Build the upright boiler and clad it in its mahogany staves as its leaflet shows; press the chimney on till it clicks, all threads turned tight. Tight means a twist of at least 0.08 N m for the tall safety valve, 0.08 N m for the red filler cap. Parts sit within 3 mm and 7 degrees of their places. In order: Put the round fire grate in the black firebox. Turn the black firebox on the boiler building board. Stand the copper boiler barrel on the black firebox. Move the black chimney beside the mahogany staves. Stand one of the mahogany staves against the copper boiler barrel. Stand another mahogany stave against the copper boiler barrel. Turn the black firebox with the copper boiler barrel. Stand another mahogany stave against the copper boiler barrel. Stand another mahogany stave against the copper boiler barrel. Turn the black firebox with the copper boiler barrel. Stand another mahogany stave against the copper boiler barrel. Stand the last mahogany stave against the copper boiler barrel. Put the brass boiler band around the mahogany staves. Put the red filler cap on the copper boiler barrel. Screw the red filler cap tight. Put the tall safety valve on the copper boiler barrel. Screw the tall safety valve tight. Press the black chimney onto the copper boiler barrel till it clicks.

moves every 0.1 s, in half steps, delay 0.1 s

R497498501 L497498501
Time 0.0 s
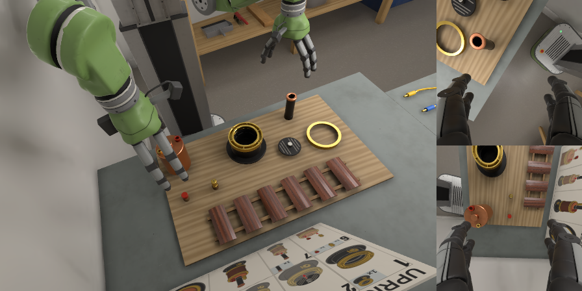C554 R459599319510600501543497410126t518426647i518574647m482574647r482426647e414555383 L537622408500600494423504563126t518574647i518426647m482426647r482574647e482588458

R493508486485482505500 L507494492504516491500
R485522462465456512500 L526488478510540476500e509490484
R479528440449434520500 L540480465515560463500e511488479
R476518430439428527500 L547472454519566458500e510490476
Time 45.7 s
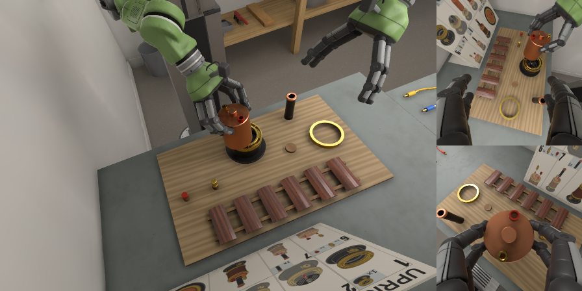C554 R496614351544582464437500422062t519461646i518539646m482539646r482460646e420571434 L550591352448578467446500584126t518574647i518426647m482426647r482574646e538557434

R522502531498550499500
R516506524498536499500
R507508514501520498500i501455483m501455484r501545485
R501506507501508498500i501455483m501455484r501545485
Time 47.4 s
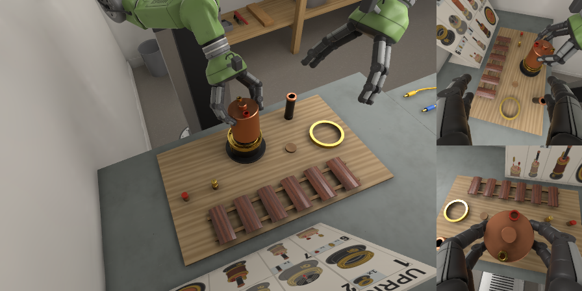C554 R500616356530582451415500448062t519461646i518539646m482539646r482460646e421573434 L550591352448578467446500584126t518574647i518426647m482426647r482574646e538557434

R497496501i502455483m502455484r502545485
Ri502455483m502455484r502545485
Ri502455483m502455484r502545485
R499496502500502500500i502455483m502455484r502545485
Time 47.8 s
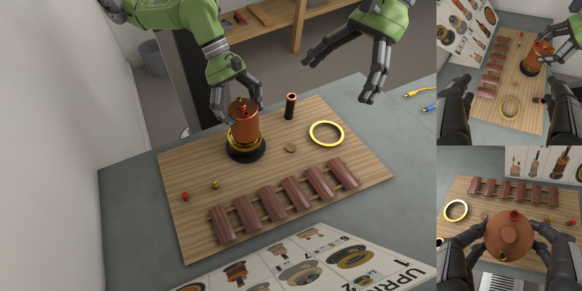C554 R500617356530582451415500448062t519461646i518539646m482539646r482460646e421574434 L550591352448578467446500584126t518574647i518426647m482426647r482574646e538557434

R499496502503502503500i502455483m502455484r502545485
R499498502505502504500i502455483m502455484r502545485e513506488 Le501498498
R498500499507504505500i502455483m502455484r502545485e516510487 Le501496498
R497502501i502455483m502455484r502545485
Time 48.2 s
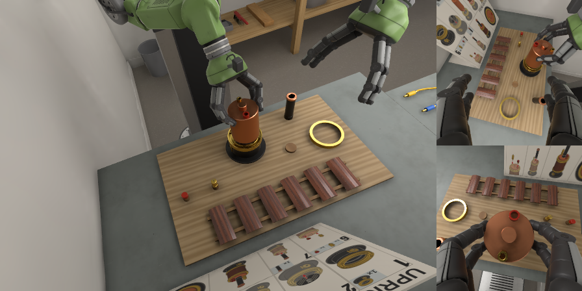C554 R500617356528583452414499448062t519461646i518539646m482539646r482460646e422574433 L550591352448578467446500584126t518574647i518426647m482426647r482574646e538557434

R500500500504502501500i502455483m502455484r502545485
R499506502504502501500i502455483m502455484r502545485
R497508501i502455483m502455484r502545485
R497508503i502455483m502455484r502545485
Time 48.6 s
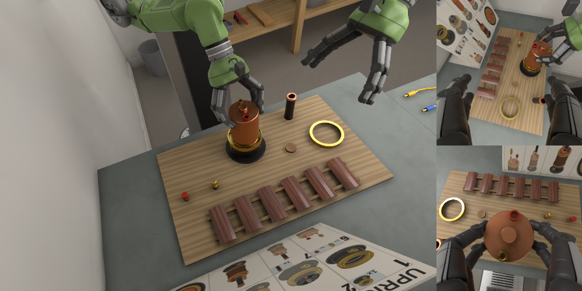C554 R500619355525586455413499450062t519461646i518539646m482539646r482460646e424575431 L550591352448578467446500584126t518574647i518426647m482426647r482574646e538556434

R497508503i502455483m502455484r502545485
Ri502455483m502455484r502545485
R499500502i502455483m502455484r502545485
Ri502455483m502455484r503545485
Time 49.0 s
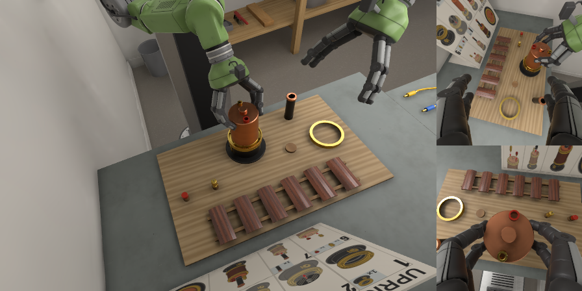C554 R500620356525586455413499451062t519461646i518539646m482539646r482460646e424576431 L550591352448578467446500584126t518574647i518426647m482426647r482574646e538556434

Ri503455484m503455484r503545485
Ri503455484m503455484r503545485
Ri503455484m503455484r503545485
Ri503455484m503455484r503545485
R497504501t499520495i503462491m503462491r503539491
Rt499510501i502475498m502475498r502526498
Rt499490505i501505505m501504505r501501504
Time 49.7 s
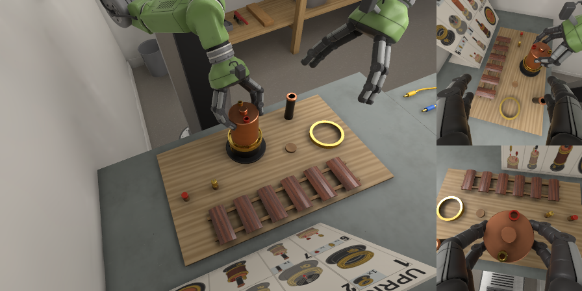C554 R500620356525586455413499451062t519460646i518539646m482539647r482459646e424576431 L550591352448578467446500584126t518574647i518426647m482426647r482574646e538556434

Rt499473503i500529502m500528502r500474502
Rt499470499i500530499m500529499r500473500
Rt500477496i500524496m500524496
Ri500514496m500514496r500486496
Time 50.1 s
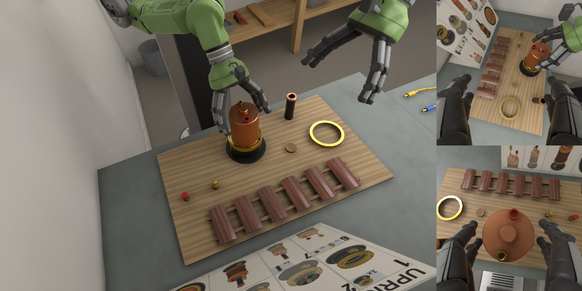C554 R500621356525586455413499450115t518433649i518564649m482563649r482436649e424576431 L550591352448578467446500584126t518574647i518426647m482426647r482574646e538556434

Rt500497499
Rt500498499m500505499
hold
Rt500501500i500499500m500499500r500501500 Lt500499500i500501500m500501500r500498500
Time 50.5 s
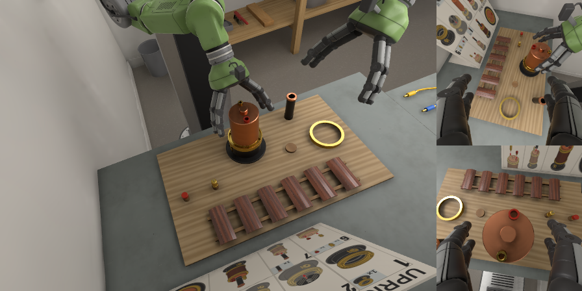C554 R500621356525586455413499450126t519427647i518574646m482574646r482427646e424576431 L550591352448578467446500584126t518574647i518426647m482426647r482574646e538556434

R500492500t500511500i500493500m500492500r500507500 L499502504501502498500t500494500i500507500m500507500r500492500
R499482502t500513500i500488500m500488500r500513500 L499506508t500489500i500512500m500512500r500487500
R497464503500498500500t500511500i500488500m500489500r500512500 L498510510500504500500t500489500i500511500m500511500r500488500
R491446505t500502501i500498501m500499501r500502501 L497510512t500491500i500511500m500510500r500488500
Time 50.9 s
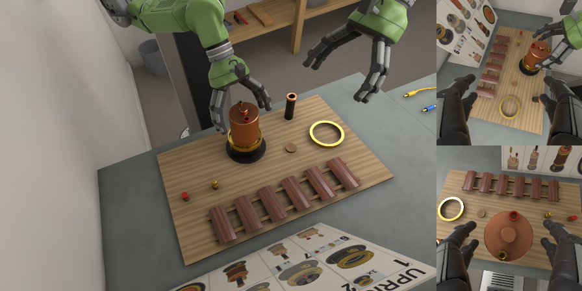C554 R500617356525586455413499450108t518439647i518562647m482562647r482439647e424575431 L550593353448579468448500585110t518563647i518438647m482437647r482562647e538557435

R483430495498490499500t500507502i500486502m500485502r500514502 L495516517500504500500t500494500i500511500m500511500r500488500
R473424482499478497500t500496500i500497500m500497500r500503500 L495524524501508498500t500495499i500511499m500511499r500488500
R456426460499460497500t500500499i500499499m500499499r500502499 L495530528501510498500t500495499i500511499m500510499r500488500
R440434441500444496500t500500498i500503498m500503498 L495532528500510500500t500493500i500512500m500511500r500488500
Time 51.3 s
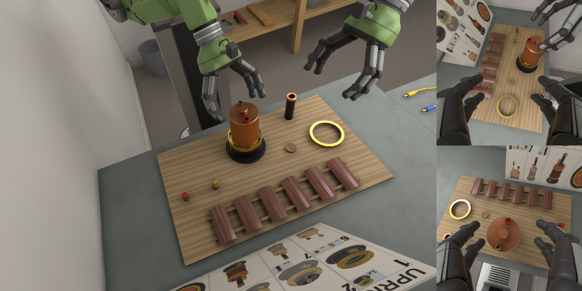C554 R497604354531585457419500441100t518440648i518555648m482555648r482445648e423572432 L550597356447579470451500587092t518556647i518449646m482448647r482549647e537558436

R445454443498448495500t500510500i500487500m500487500r500514500 L497526524500508500500t500492500i500513500m500512500r500488500
R462474461497464497500t500500499i500501500m500501500r500499500 L496518516500506500500t500491500i500513500m500512500r500488500
R477488478499478497500t500499500i500502500m500503500 L497510512501504498500t500491500i500511500m500512500r500495500
R480488481499482497500i500507499m500507499r500492499 L497510512501504498500t500491500i500505500m500505500r500495500
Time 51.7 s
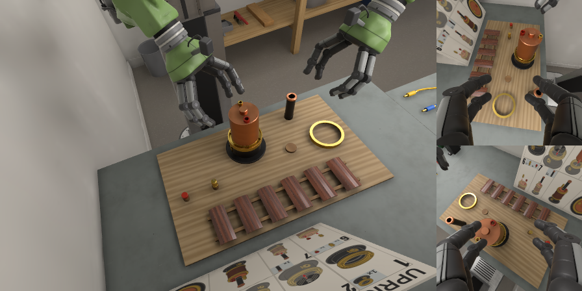C554 R487596343546583469443501418097t518442647i518555647m482556648r482446647e424571426 L549602361445579473456500590064t518545647i518465646m482463646r482535647e536561439

R479490483499482497500 L499508513500504500500t500491500i500504500m500505500r500496500
R480490481498482499500 L497510512t500489500m500504500
R480490481500482500500 L497510512500504500500t500495500i500509499m500510499r500491499
R479490478501480498500 L498510510t500499500i500500501m500501500r500499500
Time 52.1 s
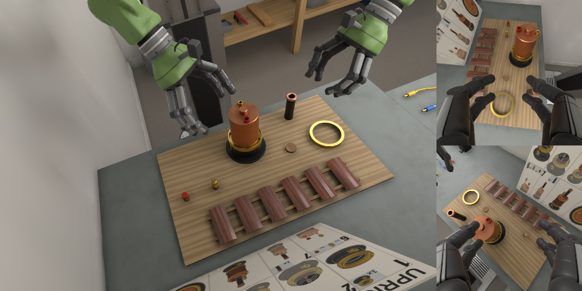C554 R483594339551583475455501411101t518441647i518558647m482558647r482442647e425570422 L549604363445579474458500591048t518534647i518470646m482469646r482530647e536562439

R462488461500464496500 L497520518501506498500t500497500i500499500m500499500
R441486437498442495500 L496532531501510498500m500497501
R431486425496434494500 L494540536501514498500i500499500m500499500
R434494428497438492500 L494542536500514500500
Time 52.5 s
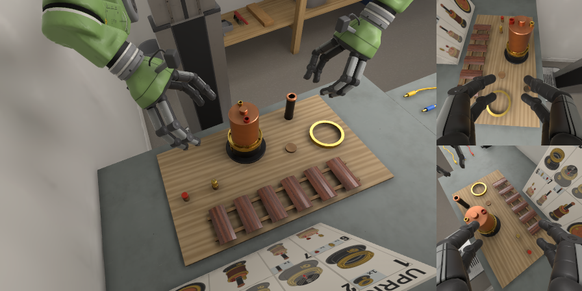C554 R475592331558581491483501402101t518442647i518558646m482558647r482442647e425566411 L549609367444580477463501593046t518531647i518469646m482469647r482530647e535563441

R449498445498452495500 L493544538502514501500
R466498467497468497500 L495542539501514498500
R484498487496484499500 L497540540501512498500
L498534538500510500500
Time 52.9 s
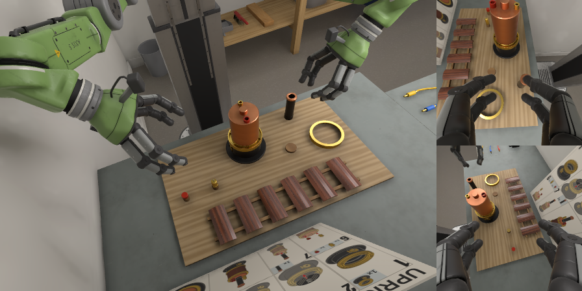C554 R466592320561578509515500401101t518442647i518558646m482558647r482442647e423558391 L548619375443580483473501596046t518531647i518469647m482469646r482531647e533568445

L497532533500510500500
L497532529501510498500
R500500500 L497526523501508498500
L498518516501506498500
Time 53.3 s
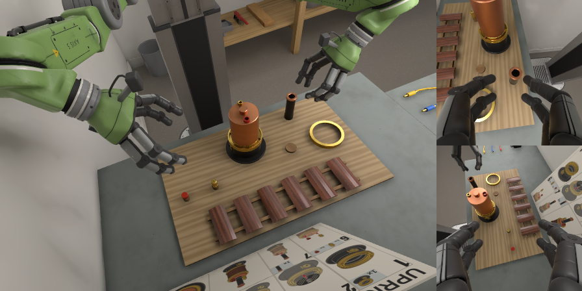C554 R466592321561579509515500401101t518442647i518558646m482558647r482442647e423558390 L547626381442581487479501598046t518531647i518469647m482469646r482531647e532570447

L497512512500504500500
L498510510500504500500
L499506508
hold
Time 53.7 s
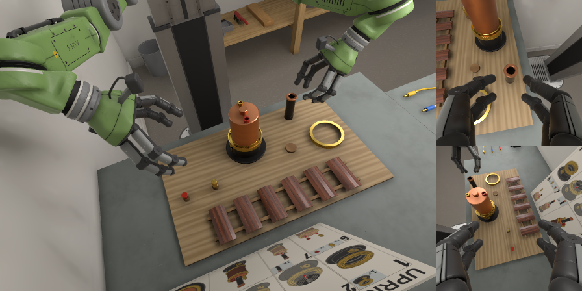C554 R466592320561579509515500401101t518442647i518558646m482558647r482442647e423558390 L547628383442581489482500598046t518531647i518469647m482469646r482531647e532571448

hold
L499498502
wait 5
L501500503
hold
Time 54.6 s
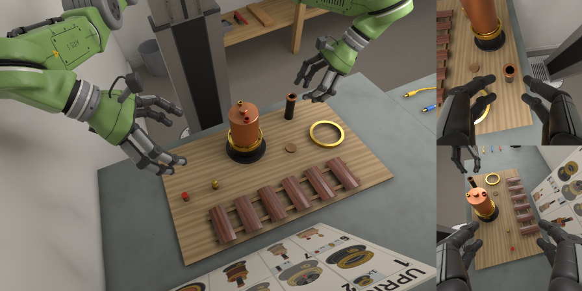C554 R466592320561579509515500401101t518442647i518558646m482558647r482442647e423558391 L547628383442581489482500598046t518531647i518469647m482469646r482531647e532571448

R501498503
L499498502
hold
L497502501
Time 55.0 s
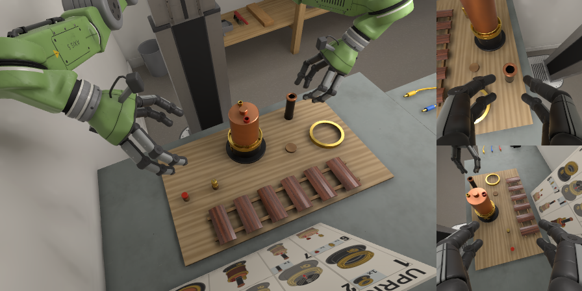C554 R466592320561579509515500401101t518442647i518558646m482558647r482442647e423558391 L547628383442581489482500598046t518531647i518469647m482469646r482531647e532571448

L489512500
L482524501
L474536500
L473538498501500498500
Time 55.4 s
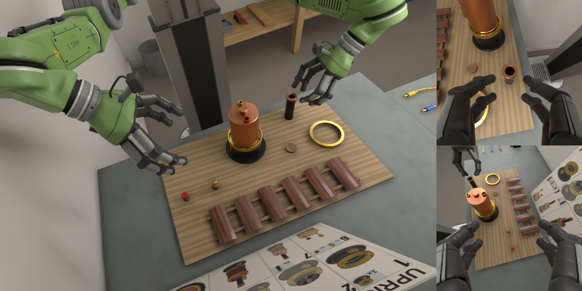C554 R466592320561579509515500401101t518442647i518558646m482558647r482442647e423558391 L544633383442581489482500598046t518531647i518469647m482469646r482531647e531574448

L477530499
L487516501500500500500
hold
hold
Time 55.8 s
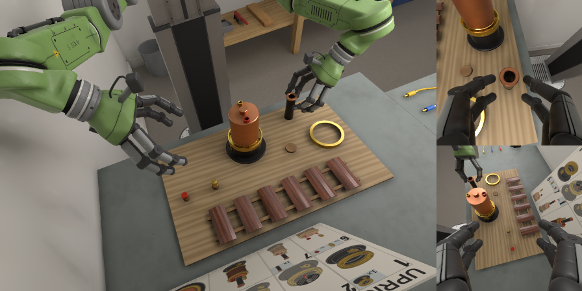C554 R466592320561579509515500401101t518442647i518558646m482558647r482442647e423558391 L541637383442581490482500598046t518531647i518469647m482469646r482531647e529576449

Lt500499500i500501500m500501500r500499500
Lt500495500i500505500m500505500r500495500
Lt500495500
Lt500495500i500505500m500505500r500495500
Lt500495500i500505500m500505500r500495500
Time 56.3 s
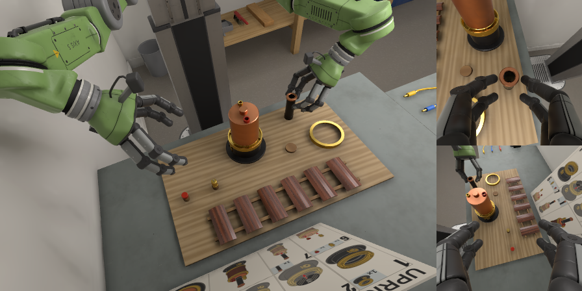C554 R466592320561579509515500401101t518442647i518558646m482558647r482442647e423558391 L541637383442581490482500598036t518526647i518473647m482474646r482526647e529576449

Lt500495500i500505500m500504500r500495500
Lt500495500i500505500m500504500r500495500
Lt500495500i500505500m500504500r500495500
Lt500495500i500505500m500504500r500495500
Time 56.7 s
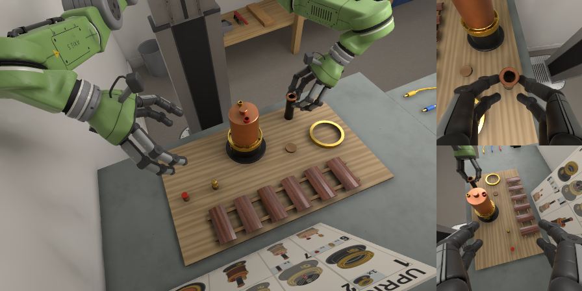C554 R466592320561579509515500401101t518442647i518558646m482558647r482442647e423558391 L541637383442581490482500598025t518520647i518479647m482478646r482521647e529576449

Lt500495500i500505500m500504500r500495500
Lt500500499i500500499m500504500r500495500
Lt500500499i500500499m500504500r500495500
Lm500504500r500495500
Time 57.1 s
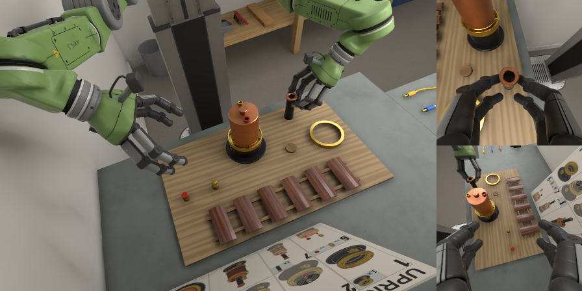C554 R466592320561579509515500401101t518442647i518558646m482558647r482442647e423558391 L541637383442581490482500598024t518519647i518479647m482482646r482516647e529576449

Lm500504500r500495500
Lm500504500r500495500
Lm500504500r500495500
Lm500505500r500495500
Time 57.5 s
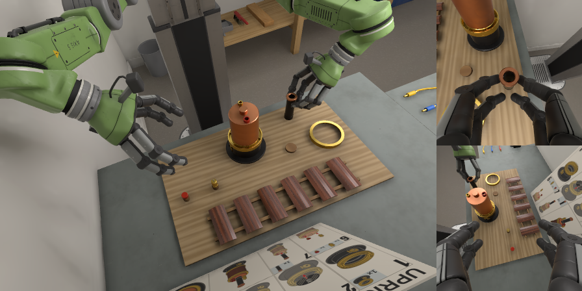C554 R466592320561579509515500401101t518442647i518558646m482558647r482442647e423558391 L541637383442581490482500598024t518519647i518479646m482487646r482510647e529576449

Lm500505500r500495500
Lm500505500
Lm500505500
Lt500498500i500503500m500503499r500497499
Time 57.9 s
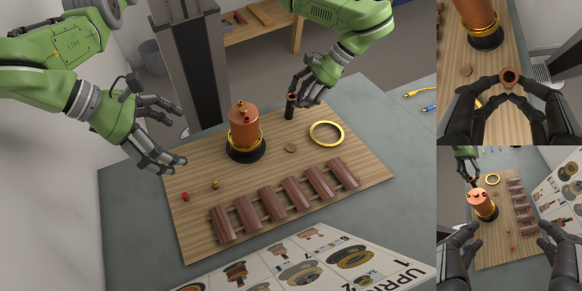C554 R466592320561579509515500401101t518442647i518558646m482558647r482442647e423558391 L541637383442581490482500598024t518519647i518479647m482492647r482506647e529576449

Lt500486495i500519493m500518490r500480489
Lt500476489i500534483m500532479r500466477
Lt500471484i500540476m500538471r500461469
Lm500537472r500462470
Lt500472484m500538472r500461470
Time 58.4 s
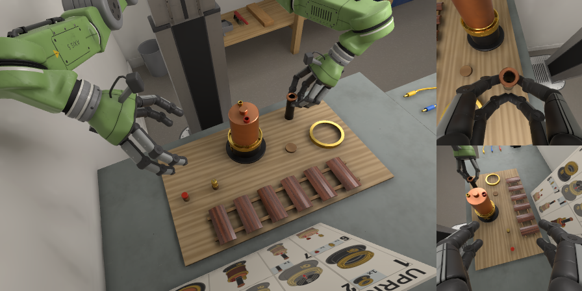C554 R466592320561579509515500401101t518442647i518558646m482558647r482442647e423558391 L541637383442581490482500598019t518516646i518481646m482494645r482503646e529576449

Lt500472485i500540477m500537473
hold
hold
L499492502e501486496
L500482500e501482496
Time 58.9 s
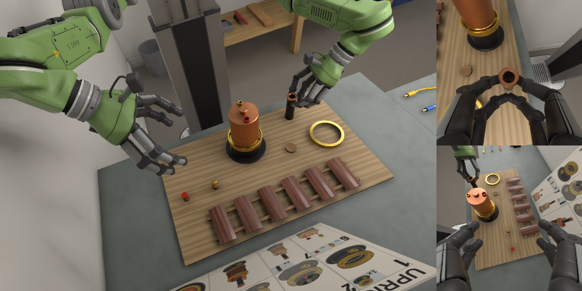C554 R466592320561579509515500401101t518442647i518558646m482558647r482442647e423558391 L541637383442581490482500598019t518516645i518481646m482494645r482503646e529576449

L500464500e501482496
Re501502498 L500450496500498500500e501480496
L503440477500494500500
L507446455500488500500
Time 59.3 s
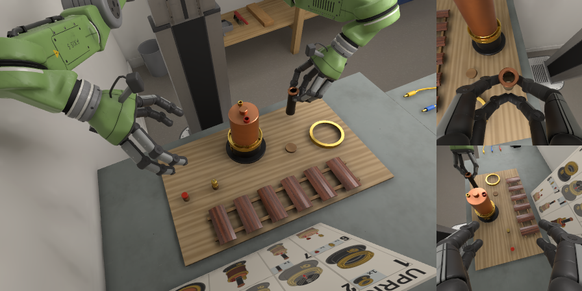C554 R466592320561579509515500401101t518442647i518558646m482558647r482442647e423558391 L541629381443581489481500598019t518516645i518481646m482494645r482503646e529572449

L512466427500482500500
L514486406500476500500
L515502394499472502500
L518508391498470499500
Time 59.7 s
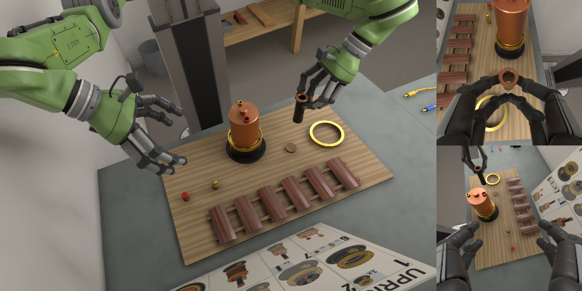C554 R466592320561579509514499401101t518442647i518558646m482558647r482442647e423558391 L544624362444581481466499594019t518516645i518481646m482494645r482503646e535569438

R499498504 L516516403498472499500
L513522421498476499500
L508528449496484499500
L504528474497490497500
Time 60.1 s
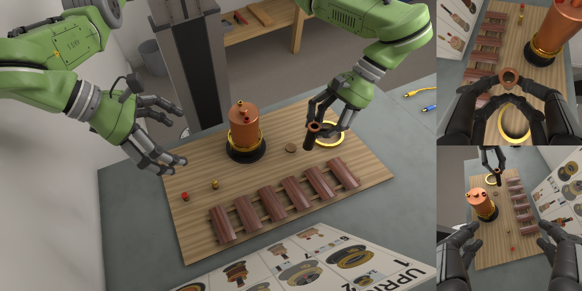C554 R466592320561579509514500401101t518442647i518558646m482558647r482442647e423558391 L547629345448581473452498588019t518516645i518481646m482494645r482503646e539568427

L501524492
L500516500
hold
hold
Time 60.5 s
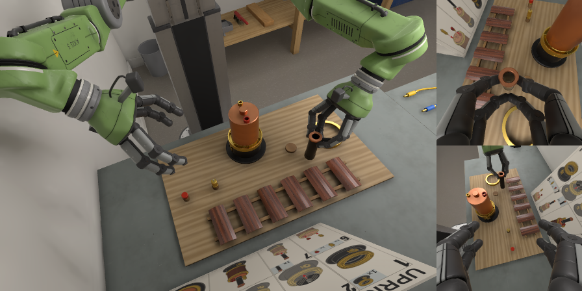C554 R466592320561579509515500401101t518442647i518558646m482558647r482442647e423558391 L547632343449581471450499587019t518516645i518481646m482494645r482503646e539570427

hold
L499504502
L499512504
L499518504497500501500
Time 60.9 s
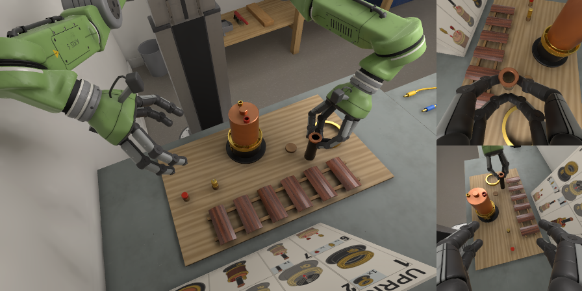C554 R466592320561579509515500401101t518442647i518558646m482558647r482442647e423558391 L547633343449581471450500587019t518516645i518481646m482494645r482503646e539570427

L499518504
L499512504
L499506502
hold
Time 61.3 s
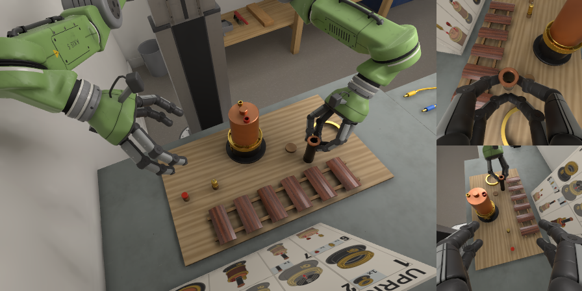C554 R466592320561579509515500401101t518442647i518558646m482558647r482442647e423558391 L547637344449581470450500587019t518516645i518481646m482494645r482503646e539572427

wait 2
Lt500486494i500523491m500521489r500478488
Lt501500500i500501500m500501500r500499500
Lt500501500i500499500m500499500r500501500
Lt500501500i500499500m500499500
Lt500501499i500499499m500499499r500501499
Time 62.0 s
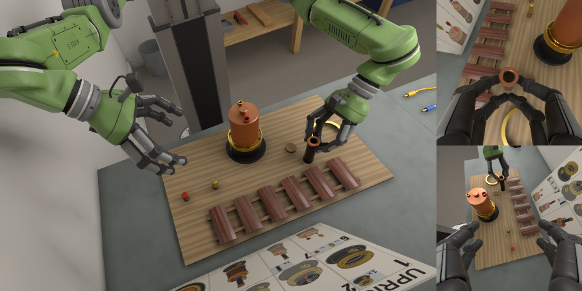C554 R466592320561579509515500401101t518442647i518558646m482558647r482442647e423558391 L547637344449581470450501587024t518518646i518479646m482492646r482506647e539572427

Lt500502499i500498499m500498499r500502499
Lt500509500i500491500m500488500r500512500
Lt500515501i500485501m500479501r500523501
Lt500512501i500488501m500481501r500522501
Lt500505500i500495500
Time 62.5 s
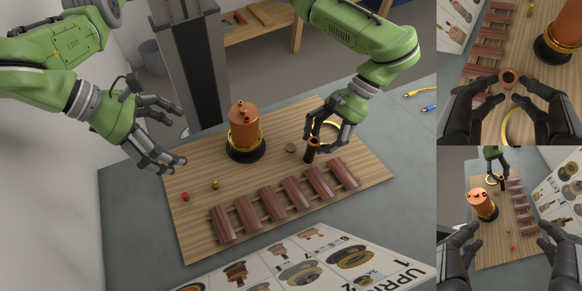C554 R466592320561579509515500401101t518442647i518558646m482558647r482442647e423558391 L547637344449581470450500587039t518527646i518471646m482482646r482516646e539572427

Lt500499501i500501500m500494500
Li500503500
Lt500499500i500503500
hold
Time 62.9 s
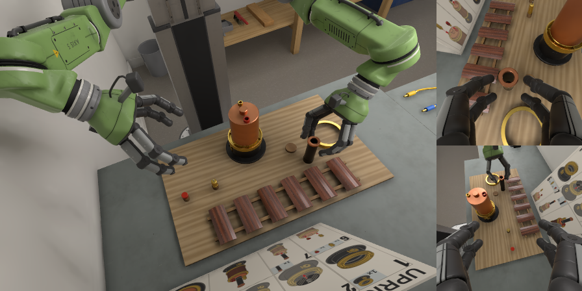C554 R466592320561579509515500401101t518442647i518558646m482558647r482442647e423558391 L547637344449581470450500587046t518531647i518468647m482469647r482530647e539572427

hold
Lt500502501i500498501m500498501r500503501
Lt500513504i500488503m500488503r500513503
Lt500528504i500473503m500472503r500528503
Lt500534500i500464499m500463499r500536499
Lt500529497i500469497m500469497r500531497
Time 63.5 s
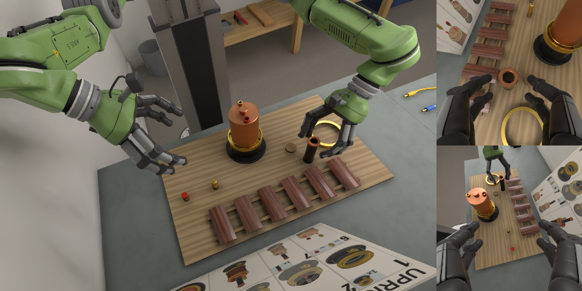C554 R466592320561579509515500401101t518442647i518558646m482558647r482442647e423558391 L547637344449581470450500587071t518544650i518457650m482457650r482543650e539572427

Lt500517496r500519496
Lt500508498
hold
hold
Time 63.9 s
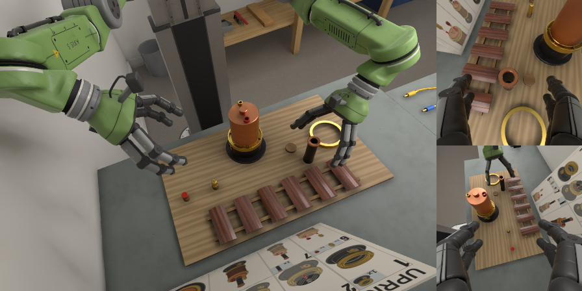C554 R466592320561579509515500401101t518442647i518558646m482558647r482442647e423558391 L547637344449581470450500587126t518574647i518427647m482427647r482574647e539572427

R506500500503506503500t500508500i500494500m500494500r500506500 L502492505t500489500i500505500m500505500r500495500
R516500498504512506500t500513500i500488500m500489500r500511500 L506484507t500488500i500511500m500511500r500489500
R530500495506522511500t500512500i500487500m500488500r500512500 L511470509500498500500t500489500i500511500m500511500r500488500
R542498491507530514500i500488496m500488497r500512496 L516458509502496501500t500493499i500510499m500510499r500489499
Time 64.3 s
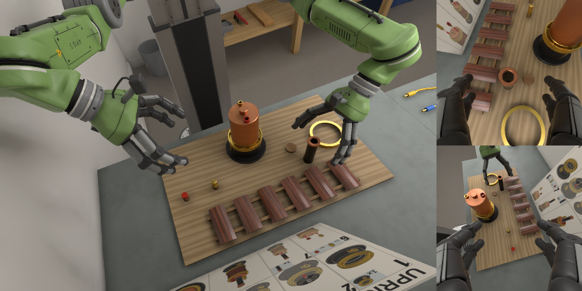C554 R468592320559580507509502400084t518451647i518551646m482551647r482449647e425558391 L548635344449581470450501586113t518564647i518434647m482435647r482566647e539571428

R554498489510540519500t500503500i500488490m500488491r500512490 L520446504507488499500t500494499i500510499m500510499r500489499
R564500487511546522500t500503499i500488486m500487486r500513486 L523442496512476496500i500511500m500511500r500489500
R571500484514552525500t500505494i500496493m500495493r500504493 L522438483520458493500t500495500i500512500m500512500r500487500
R575500481514556525500t500507491i500497494m500496494r500503494 L518438471527444492500t500493500i500512498m500512498r500487496e490470481
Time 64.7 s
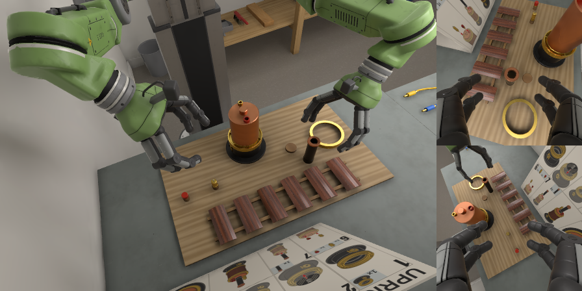C554 R480593316548588498479509403062t518457646i518534635m482534636r482466635e433555390 L553625344455583469439496579094t518557646i518447647m482447647r482552646e539566428

R575500479514558525500t500509487m500498496r500501497 L518438462532436489500t500492500i500512494m500512494r500488492
R578502478515558528500t500509494i500495498m500496498r500504498 L516438459533432488500t500492500i500512488m500512488r500487486
R578502478515556528500t500509500i500486495m500487495r500514495e579462454 L515436457533430488500t500492498i500509489m500509489r500495493
R577502479513556527500t500498502i500500499m500501499r500500499e583464449 L517438457533430488500t500491494i500504493m500504493r500496493e497446432
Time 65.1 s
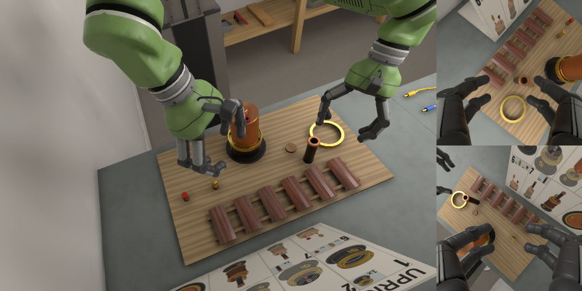C554 R493593312531595494445513417050t518467635i518532632m482532632r482468632e442550385 L557614337472592471413489548071t518548646i518461641m482462641r482537639e537559423

R573502480514554525500t500499496r500497500e584460448 L518438456535430488500t500491491i500503495m500502495
R568498482512550524500m500507501 L517440457533430488500t500491489r500498497
R558496485509544521500 L516442461529436486500t500496494i500501498m500501498
R548500489507536516500 L512452470526446489500t500497495
